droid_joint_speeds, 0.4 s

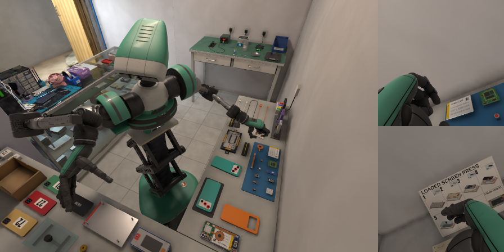R joints 69 113 -31 139 68 -89 149, 382 -433 408, 84 2 -55, -9 -98 -17, 96, tips 15 -12 123, 21 106 124, 4 106 125, -13 107 122, -28 104 102. L joints -4 52 2 128 4 -74 66, 485 388 116, 37 13 -92, -74 -55 -38, 17, tips 17 -24 107, 17 -69 108, 7 -43 74, -10 -40 66, -21 -39 60. Torso joints 297. Base. Camera 764 -399 893, -55 49 -68, 68 74 -2

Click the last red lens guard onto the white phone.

[0.00, 0.00, 0.00, 0.00, 0.00, 0.00, 0.00, 0.00, 0.000, 0.000, 0.000, 0.000, 0.000, 0.000, 0.000, 0.000, 0.000, 0.000, 0.000, 0.000, 0.000, 0.000, 0.000, 0.17, 0.02, 0.32, -0.44, 0.41, -0.53, 0.02, 0.82, 0.000, 0.000, 0.000, 0.000, 0.000, 0.000, 0.000, 0.000, 0.000, 0.000, 0.000, 0.000, 0.000, 0.000, 0.000, 0.000, 0.000, 0.000, 0.000]
